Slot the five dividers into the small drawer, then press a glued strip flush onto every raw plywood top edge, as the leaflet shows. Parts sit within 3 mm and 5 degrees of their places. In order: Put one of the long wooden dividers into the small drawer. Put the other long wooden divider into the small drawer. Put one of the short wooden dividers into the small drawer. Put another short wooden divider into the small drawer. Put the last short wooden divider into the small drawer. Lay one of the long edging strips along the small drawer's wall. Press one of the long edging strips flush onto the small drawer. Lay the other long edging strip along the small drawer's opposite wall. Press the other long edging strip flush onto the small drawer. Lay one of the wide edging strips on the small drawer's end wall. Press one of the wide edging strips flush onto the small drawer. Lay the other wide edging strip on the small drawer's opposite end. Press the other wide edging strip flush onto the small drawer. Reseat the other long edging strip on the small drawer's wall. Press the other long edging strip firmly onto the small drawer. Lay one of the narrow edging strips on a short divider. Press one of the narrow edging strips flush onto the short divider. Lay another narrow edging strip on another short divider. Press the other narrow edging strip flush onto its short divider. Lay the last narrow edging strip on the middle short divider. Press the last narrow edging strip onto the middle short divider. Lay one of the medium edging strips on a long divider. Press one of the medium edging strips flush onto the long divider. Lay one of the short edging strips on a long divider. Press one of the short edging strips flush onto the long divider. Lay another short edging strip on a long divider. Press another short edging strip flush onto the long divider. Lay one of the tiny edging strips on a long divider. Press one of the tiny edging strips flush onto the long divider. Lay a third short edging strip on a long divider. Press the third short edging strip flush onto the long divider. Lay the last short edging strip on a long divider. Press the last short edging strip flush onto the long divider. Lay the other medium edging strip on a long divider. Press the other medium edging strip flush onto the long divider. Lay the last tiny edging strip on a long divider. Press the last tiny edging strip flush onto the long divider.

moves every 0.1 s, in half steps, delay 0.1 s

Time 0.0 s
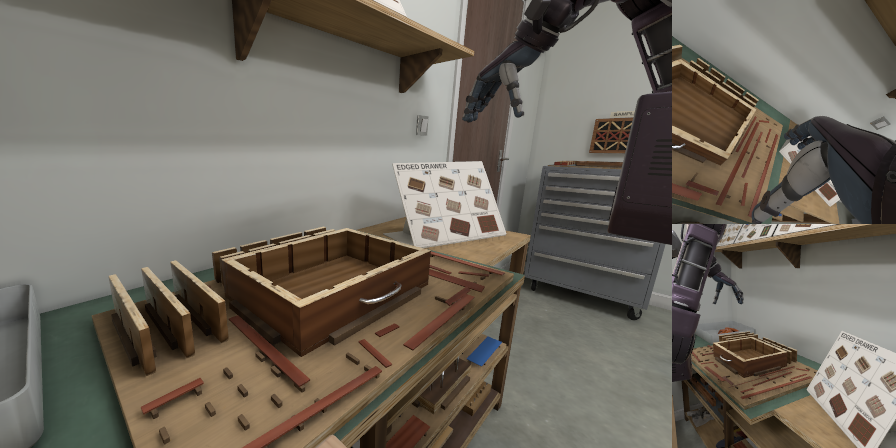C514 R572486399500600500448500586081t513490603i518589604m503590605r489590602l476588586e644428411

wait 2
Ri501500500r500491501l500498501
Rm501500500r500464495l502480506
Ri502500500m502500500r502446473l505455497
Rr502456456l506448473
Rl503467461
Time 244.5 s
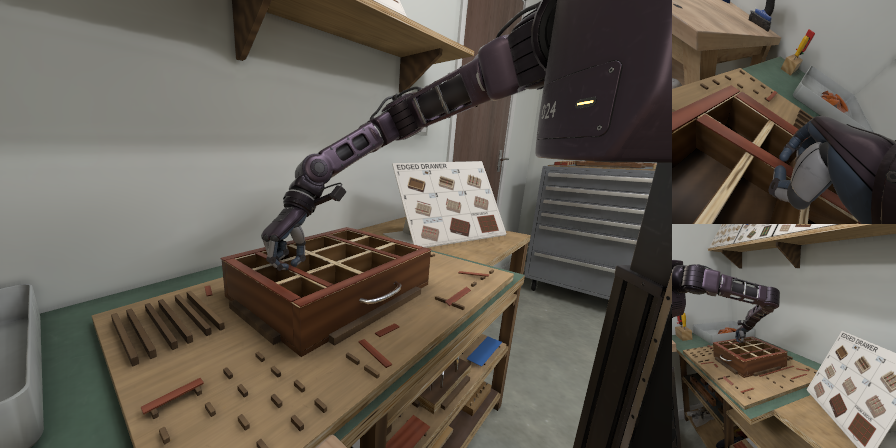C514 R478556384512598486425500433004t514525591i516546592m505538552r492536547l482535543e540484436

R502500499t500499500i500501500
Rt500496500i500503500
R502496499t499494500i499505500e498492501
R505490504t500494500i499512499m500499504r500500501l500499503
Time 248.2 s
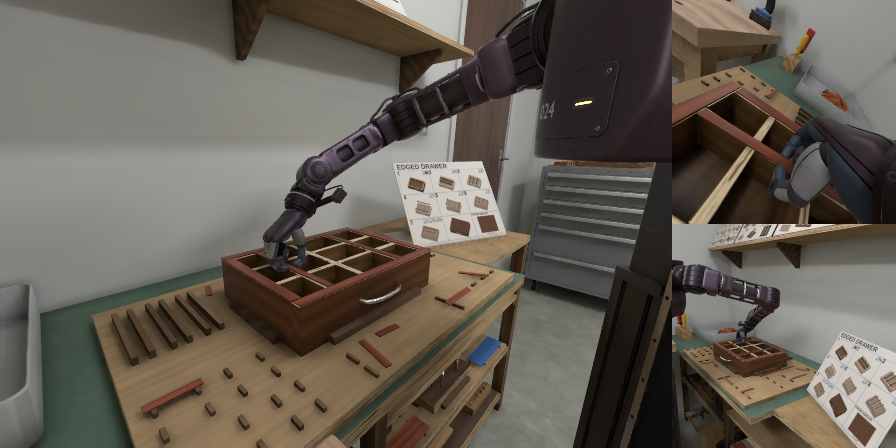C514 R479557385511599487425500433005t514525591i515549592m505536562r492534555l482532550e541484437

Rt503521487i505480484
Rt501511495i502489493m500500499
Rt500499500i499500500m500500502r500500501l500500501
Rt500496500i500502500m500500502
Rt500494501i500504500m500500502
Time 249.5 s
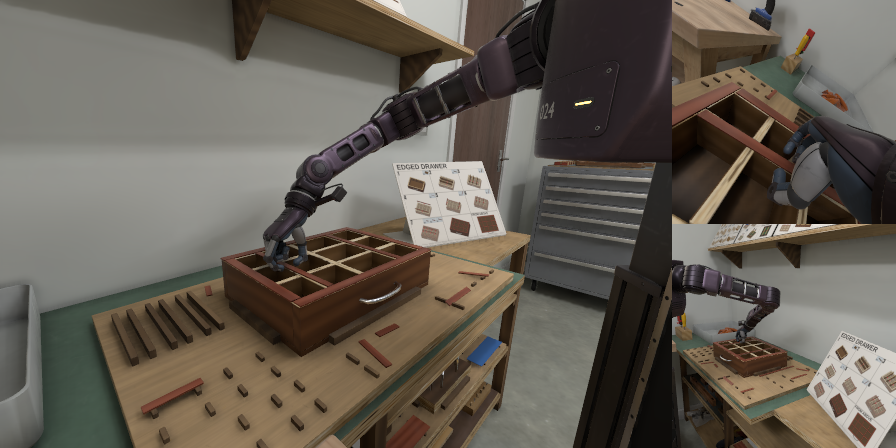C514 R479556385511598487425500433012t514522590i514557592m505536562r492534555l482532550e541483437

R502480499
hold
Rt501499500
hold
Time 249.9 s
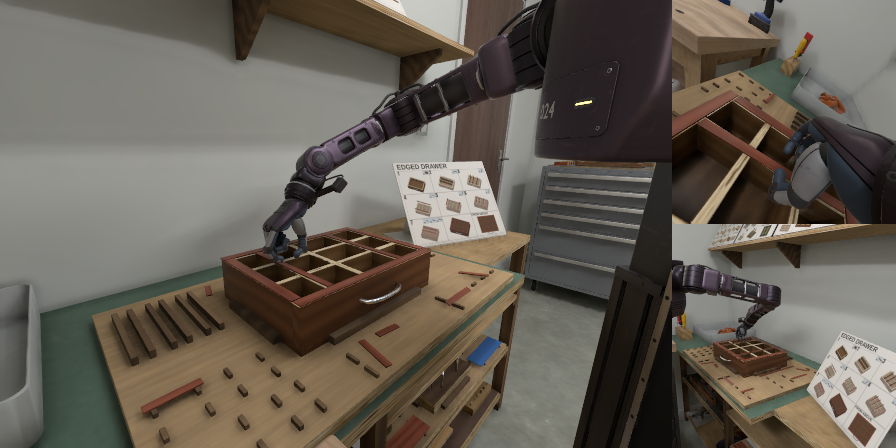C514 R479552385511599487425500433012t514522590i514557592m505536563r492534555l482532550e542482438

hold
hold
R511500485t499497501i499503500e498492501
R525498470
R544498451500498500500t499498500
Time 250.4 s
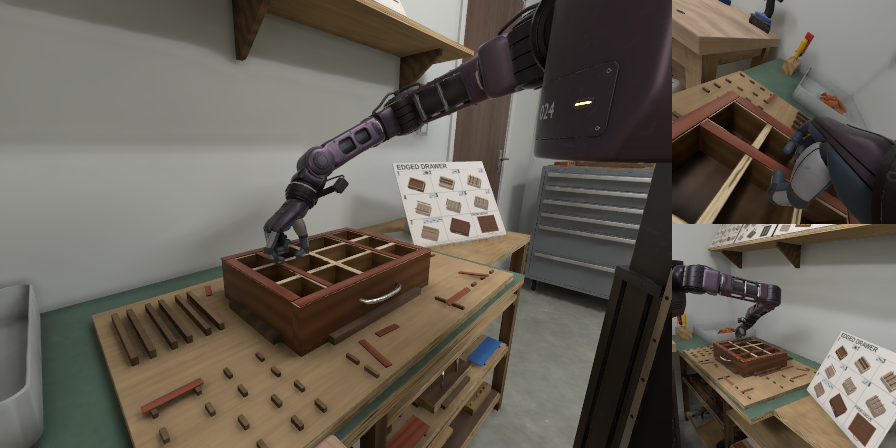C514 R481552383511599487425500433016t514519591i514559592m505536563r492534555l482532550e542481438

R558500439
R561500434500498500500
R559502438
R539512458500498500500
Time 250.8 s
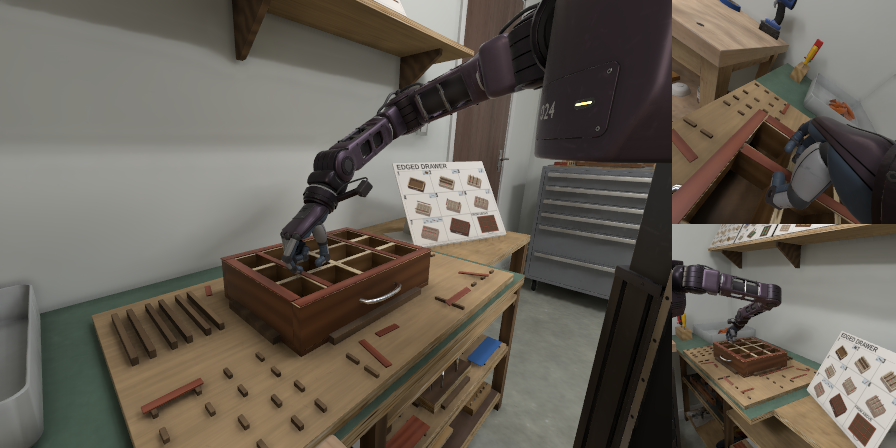C514 R492553371511599487426500432017t514519590i514560592m505536563r492534555l482532550e543482438

R518524480
R505528494
R500526497
R502516499
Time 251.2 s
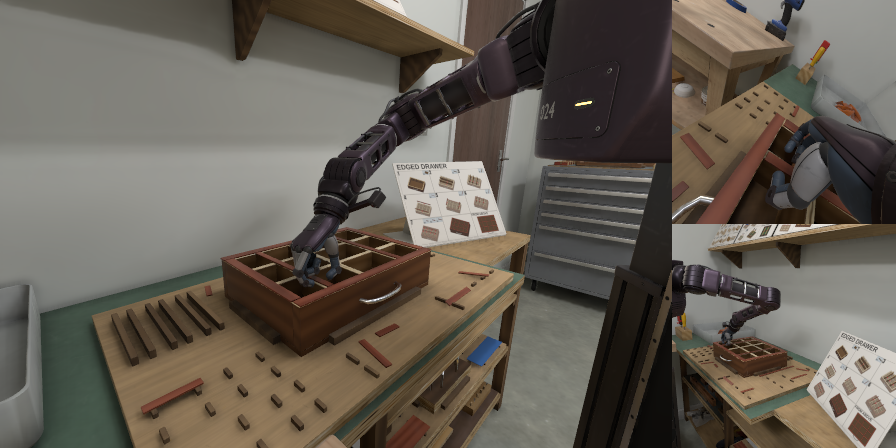C514 R494557368511599487427500432017t514519590i514560592m505536563r492534555l482532550e543484438

hold
hold
Rt501505500i501495500
hold
Ri501495500
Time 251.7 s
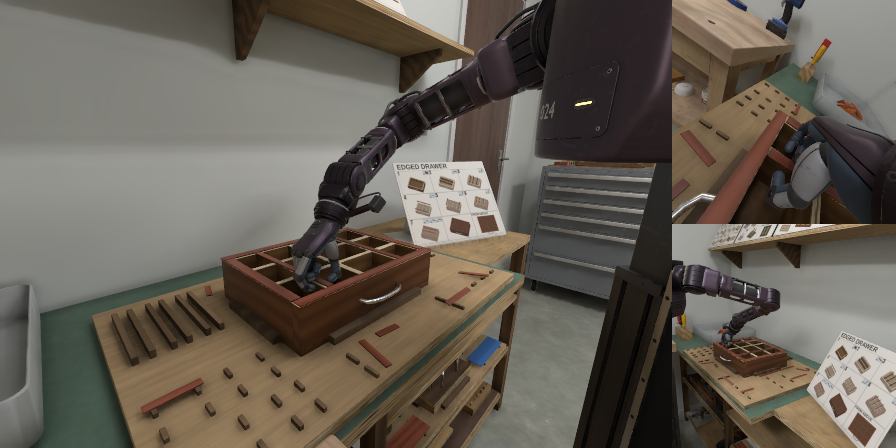C514 R494558369512599487427500432015t514520590i514559592m505536563r492534555l482532550e543486437

Ri500495500
Rt500501500i500495500
Rt500501500i500495500
Rt500503500i501495500
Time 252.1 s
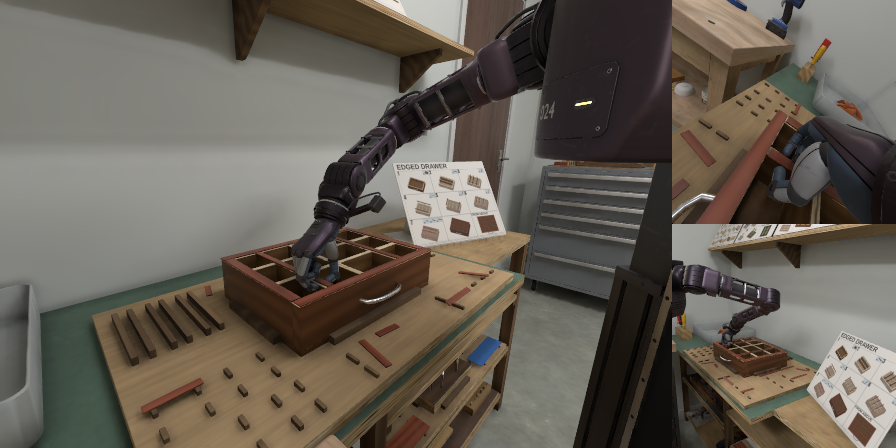C514 R494558369512599487427500432008t515524590i515553592m505536563r492534555l482532550e543485437

Rt500503500i500499500
R500500497t500504500
Rt500501499i500497498m500500499l500500499
Rt500502498i501494497m500500497r500500498l501500498
hold
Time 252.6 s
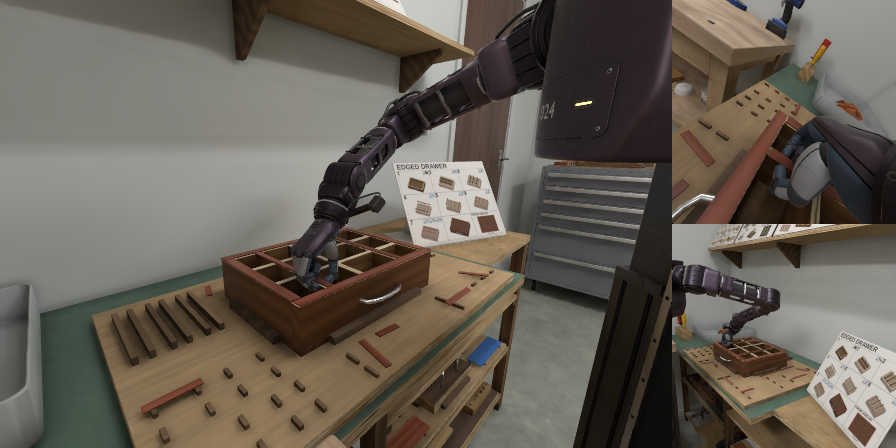C514 R494558369512599487427500432005t514526591i515550592m505536562r492534555l482533550e543486437

Rt501504498i501494498m500500497r500500498l501500498
Ri501495498m500500497r500500498l500500498
Rr500500498l500500498
Rm500500497r500500498l500500498
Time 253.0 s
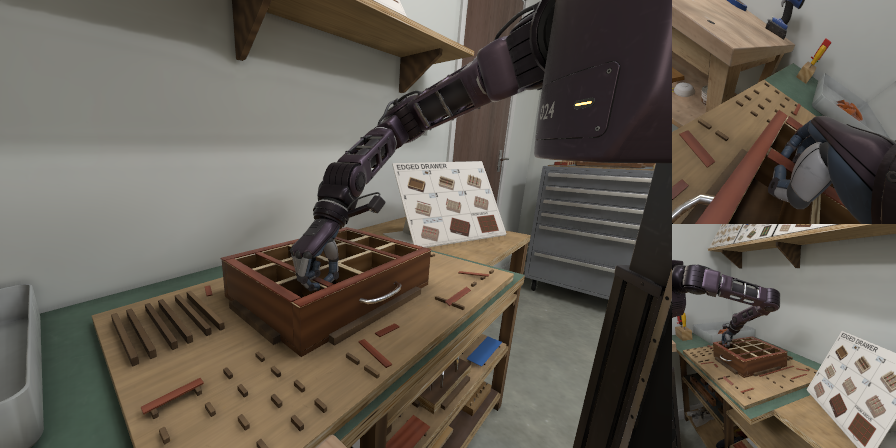C514 R494558368512599487427500432004t515526590i515549592m506536558r492534552l482533547e542486437

Rr500500498l500501498
Rm500500498r499500498
Rm500501498l500501499
Rr500501498l500501499
Rr500501499
Rr500501499l500501499
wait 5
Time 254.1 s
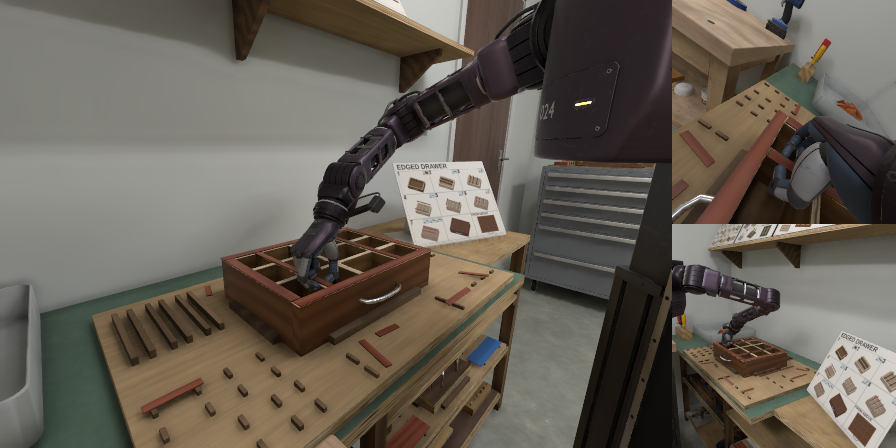C514 R494558368512599487427500432005t515526590i515549592m506537554r492535548l482535544e542486437

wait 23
Rt500503499i500496499
Rt500501500i500499500
Rt500499500i500501500
Rt500496500i500503499
Rt500495500i500505499
Rt499494500i499508499m500499504r500500502l500500501
Rt500499500i499506500m500500505l501498503
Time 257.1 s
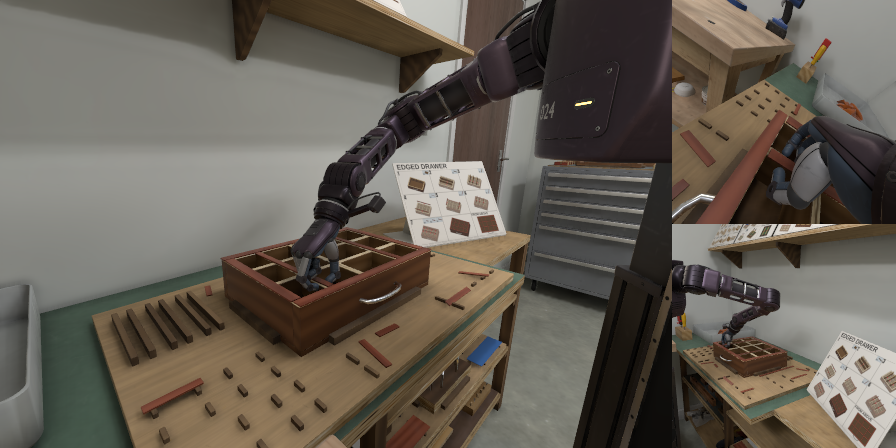C514 R494558369512599487427500432013t514521590i515555591m506537555r492535549l482535544e543486437

Rt500501500i500503500m500500505r500499505
R500496497m500500504l500499502
R500486497i500499500m500500503r500499504l500500501
R500474497r500500502l500500501
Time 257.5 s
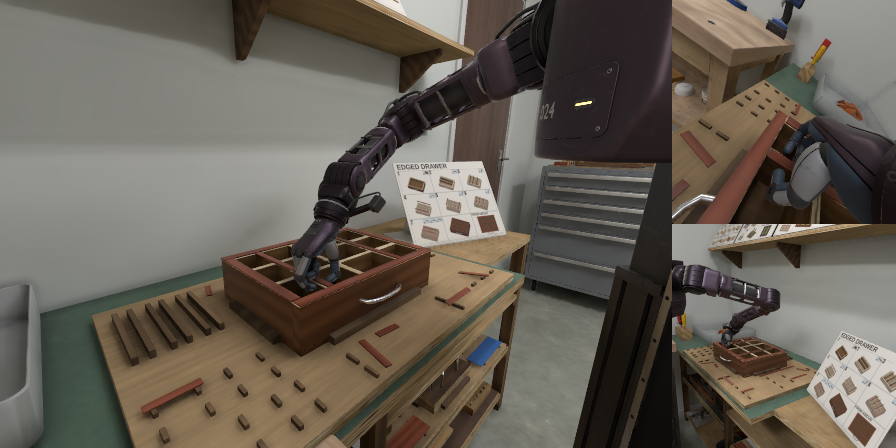C514 R494558368512599487427500432013t514521590i515558591m506537561r492534553l482533547e543486437

R500470500r500500502l500500501
R502472499m500500501l500500501
R502482499l500500501
Rl500500501
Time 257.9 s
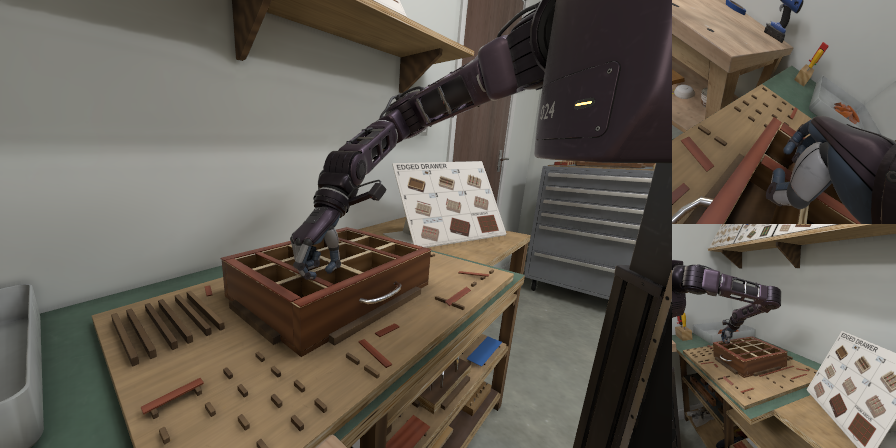C514 R494553369511599487427500432013t514522590i514557591m506537562r492534555l482533548e543483438

Rl500500501
R500500497l501500501
hold
Rl501500501
Rl500500501
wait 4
R499500498
hold
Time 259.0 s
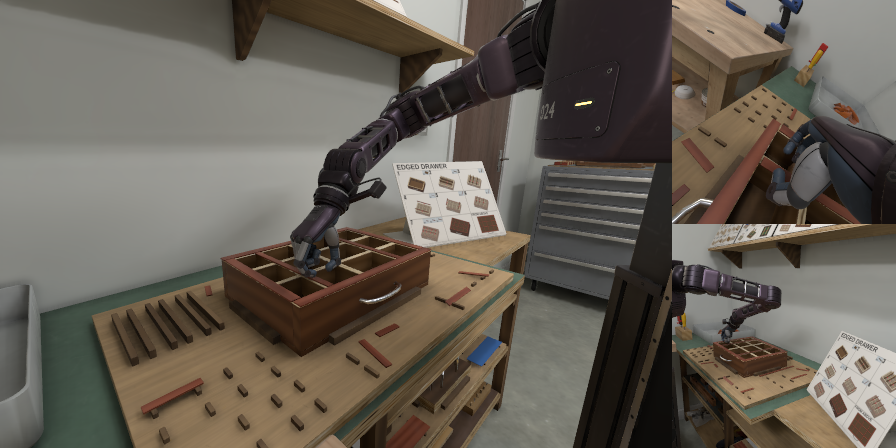C514 R494552369512599487427500432013t514522590i514557591m506537562r492534556l482533550e543483438

hold
hold
R500512497t500497500i500503500
R500524497
R500530497
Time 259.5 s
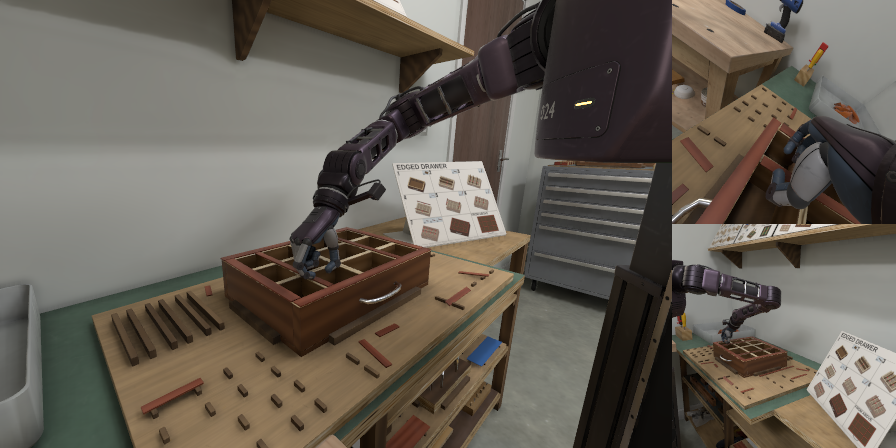C514 R494554368512598487427500432015t514520590i514558591m506537562r492534556l482533550e543483438

R499528498
R500518497
hold
R502500499
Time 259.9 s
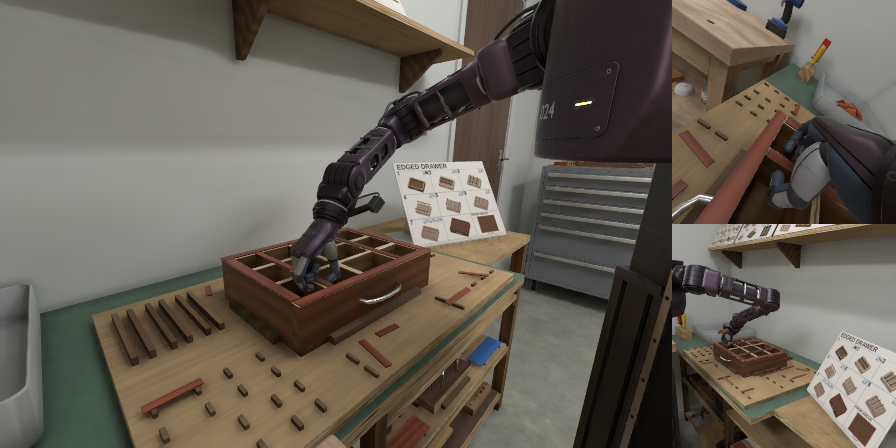C514 R494558368512599487427500432017t514519590i514560591m506537562r492534556l482533550e542486437

Rt500505500i500495500
hold
Ri500495500
Ri500495500
Rt500501500i500495500
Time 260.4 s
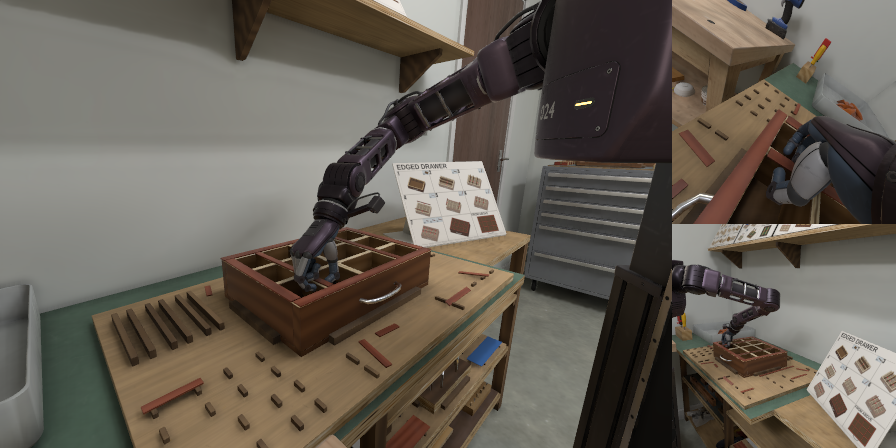C514 R494558369512599487427500432010t514523590i515555591m506537562r492534556l482533550e543486437

Rt500502500i501495500
Rt500503500i500495500
Rt500503500i500495500
Rt500500499i500499499
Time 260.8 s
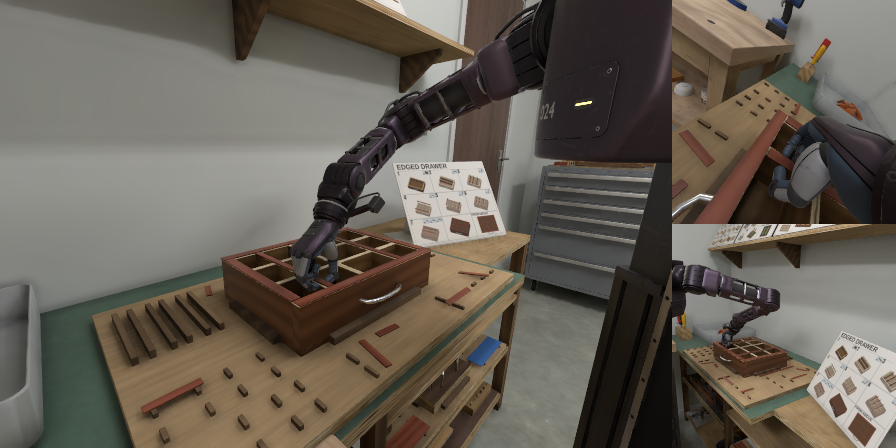C514 R494558369512599487427500432006t514525590i515549591m506537562r492534555l482533550e543486437

Rt501503498i501497497m500500498r500500498l500500498
Rm500500497
Rt501504498i501496498r500500497l501500498
Rt500504499m500500497l501500498
Rm500500497r500500498
Rr500500498l500500498
Rm500500497r500500498l500500498
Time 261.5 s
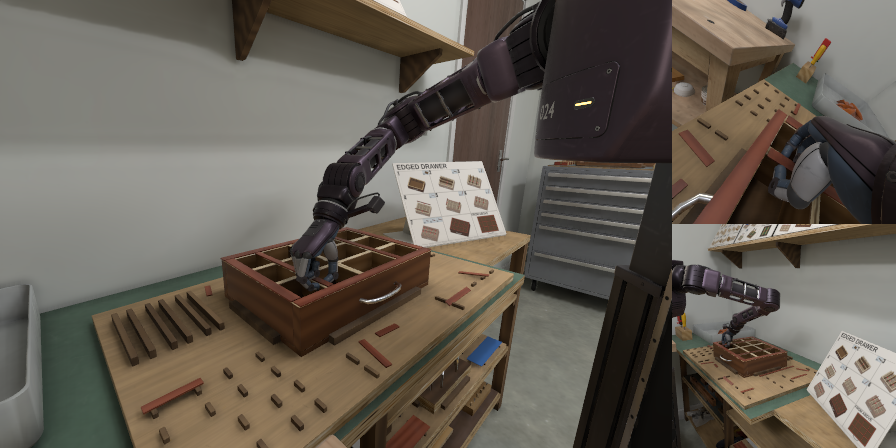C514 R494559369512599487427500432005t515526590i516549591m506537557r492534552l483533547e543486437

Rr500500498
Rm500500498r500500498l500501498
Rr500501498
Rm500500499
Rl500501499
Rr499501499
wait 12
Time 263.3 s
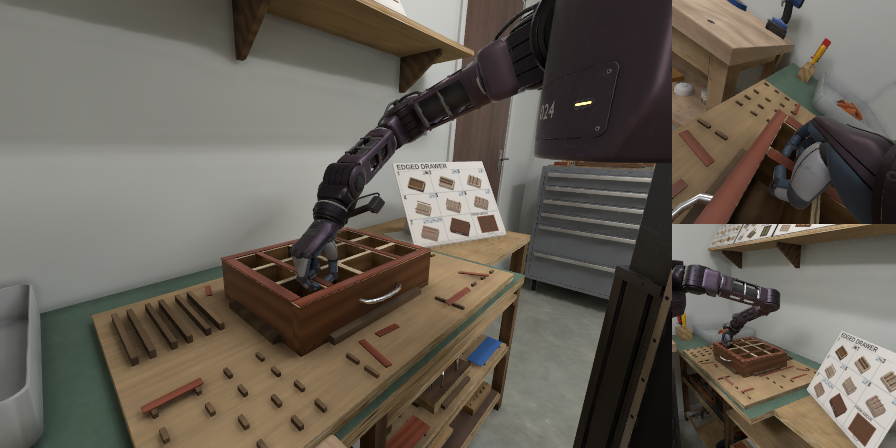C514 R494558369512599487427500432005t515526590i515550592m506537554r491535548l482535543e543486437

hold
hold
hold
hold
Rt501504498
hold
hold
Ri500496499
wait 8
Rt500503499i501497498
Rt500501500i500499500
Rt500499500i500501500
Rt500497500i499503500
Rt500495500i500505500
Rt499494501i499508500m500500504r500499503l500500502
Rt499498500i499505500m500500505l500500503
Rm500499506l500499502
